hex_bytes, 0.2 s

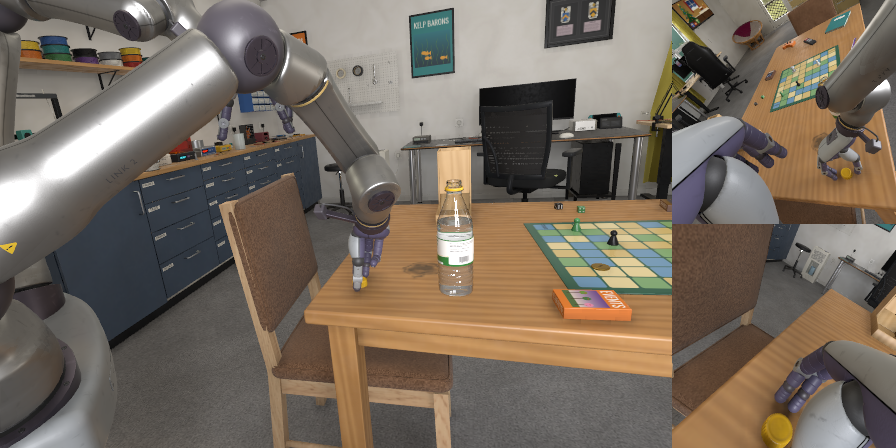R 15 330 742, -17 99 3, 16 0 99, 49, tips 17 19 137, 25 84 138, 5 84 138, -11 31 88. L -153 16 754, 0 100 0, -96 0 -29, 106, tips 17 12 136, 28 -115 137, 6 -116 138, -18 -116 134. Camera 1099, -3 28 96, 99 10 0

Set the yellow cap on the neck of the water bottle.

7FB80481B800800800A478008697F38007E38008007E57F38007F37CF800800800800800800000800800800800800800800800800800800800
